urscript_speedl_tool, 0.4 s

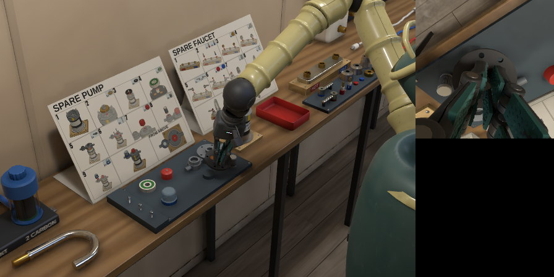R 32 957 1356, -21 96 19, -98 -21 -2, 8. Camera 1910, 0 55 83, 100 0 0

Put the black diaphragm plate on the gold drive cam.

speedl(in_tool([-0.196, -0.035, -0.074, 0.31, 0.21, 0.49]), a=5)
rq_move(243)
